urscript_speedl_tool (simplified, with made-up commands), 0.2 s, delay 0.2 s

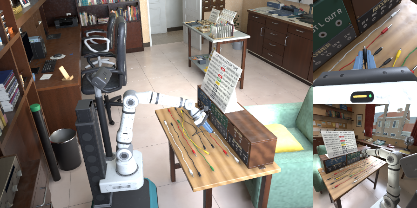R 283 1023 1526, 59 76 -26, -40 0 -92, 10. Camera 1862, -3 47 88, 100 7 0

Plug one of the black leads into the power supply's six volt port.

speedl(in_tool([-0.040, -0.156, -0.024, 0.51, 0.02, -0.57]), a=5)
rq_move(255)
